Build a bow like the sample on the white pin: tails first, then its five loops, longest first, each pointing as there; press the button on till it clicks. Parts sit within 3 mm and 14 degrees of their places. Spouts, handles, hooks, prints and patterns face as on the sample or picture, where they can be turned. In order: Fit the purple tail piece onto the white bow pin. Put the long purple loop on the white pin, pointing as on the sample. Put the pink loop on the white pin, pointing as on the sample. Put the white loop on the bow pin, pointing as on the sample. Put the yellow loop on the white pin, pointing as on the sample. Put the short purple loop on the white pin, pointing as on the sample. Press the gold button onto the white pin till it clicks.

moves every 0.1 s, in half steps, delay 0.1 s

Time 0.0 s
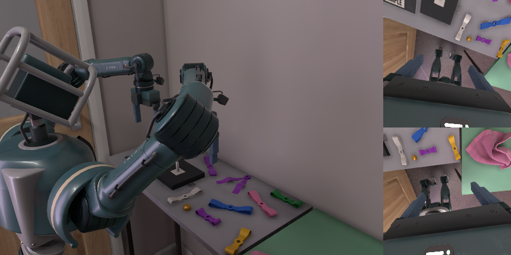C520 R499594444500600500568500426110e496545369 L457596512499600500568501427110e388553537

hold
B503502500
B509507500
B518515500
B527522500
B535528500
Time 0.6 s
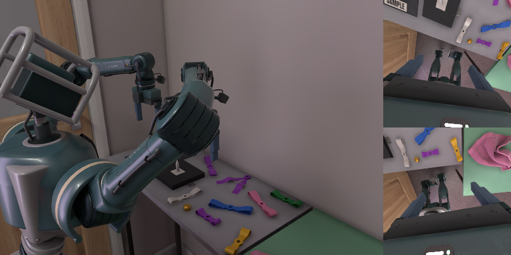C520 R500594450500600501568500426110e496545374 L458596518499600500568501427110e388553542

B539532500
B542534501
B541533501
B540532500
B535528500
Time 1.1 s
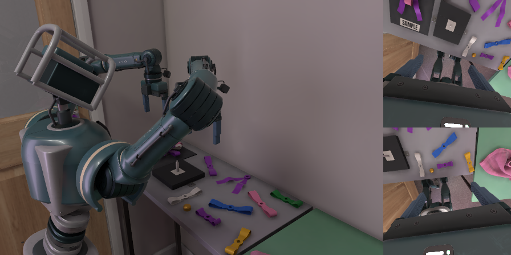C520 R504594478500600500568500426110e500545400 L462597545499600500568501427110e392553568

B529523500
B520517500
B511510500
hold
hold
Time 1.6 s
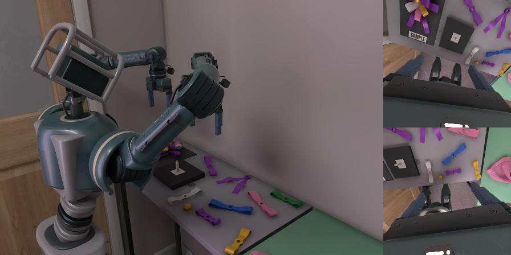C520 R506594493500600500568500426110e503545417 L464597560499600500568500427110e394553585

hold
hold
hold
hold
hold
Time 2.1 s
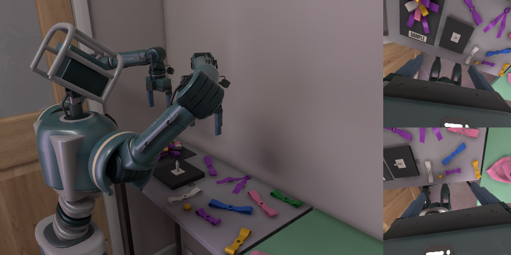C520 R506594492500600500568500426110e503545417 L464597560499600500568501427110e394553585

L503500513
L503500531
L505502558
L510504580
L513504595
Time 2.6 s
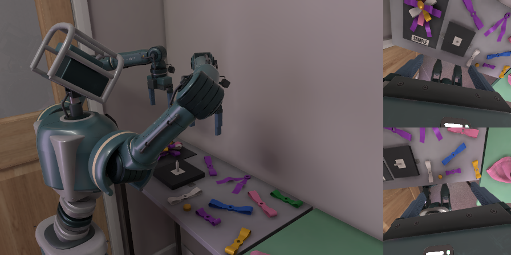C520 R506594492500600500568500426110e503545417 L465597568499600500568500427110e393555586

L512504603
L510502598e505512507
L510502590
L508500566503500500500
L506502541
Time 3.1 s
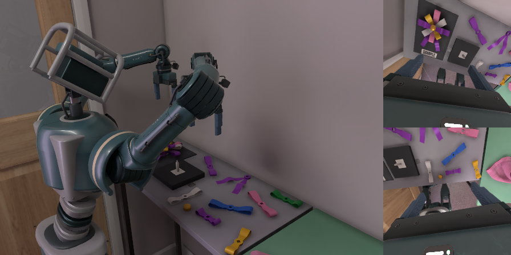C520 R506594492500600500568500426110e503545417 L468597593499600499568500427110e395559589

L502500520
hold
hold
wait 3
R502500501
R507502508506496499500e497498497
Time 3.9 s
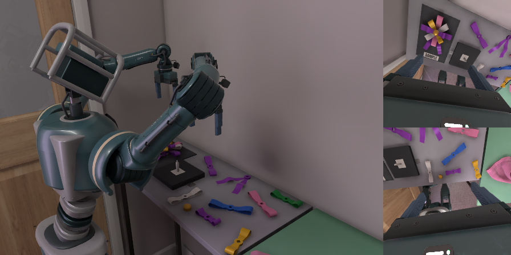C520 R506594492500600500568500426110e503545417 L469597596499600500568501427110e396560589

R513504516513492497500e494498495
R520504524518488497500e492496491
R527502530522484495500e489496488
R537500537527478489500e486494486
R547496541532476482500e483494483
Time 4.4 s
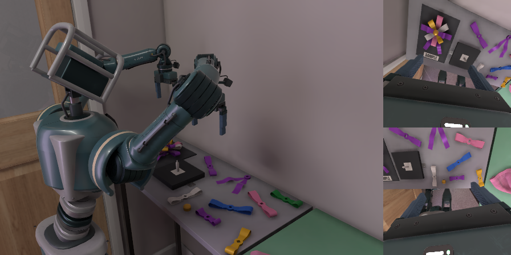C520 R510594497502599512574507433110e501544416 L469597596499600500568501427110e396560589

R557490541536474478500e479492481
R568484540538472472500e479494478
R578474534539470465500e478494477
R585464528538472456500e475494474
R593452519537474445500e471494472
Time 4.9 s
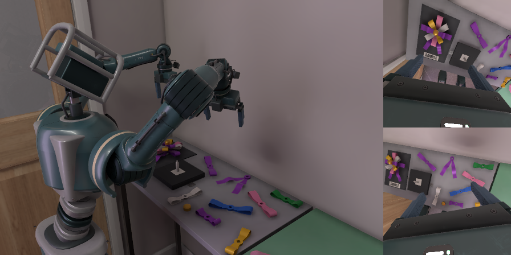C520 R526591507516588545590506456110e496543411 L469597596499600500568501427110e396560589

R596444505535476438500e471496472
R597434491530478434500e470498471
R596428477525484430500e469500472
R590424465521490427500e470500473
R580422452516496426500e470500473
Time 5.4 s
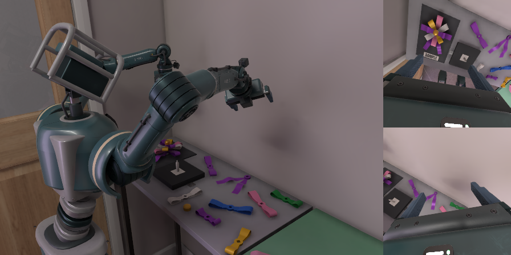C520 R551575507543553573589465472110e489542403 L469597596499600500568501427110e396560589

R571424444512500428500e472500475
R560428438508504432500
R549434437506508438500
R537442438503510446500e476498486
R528452443501512454500e482500488
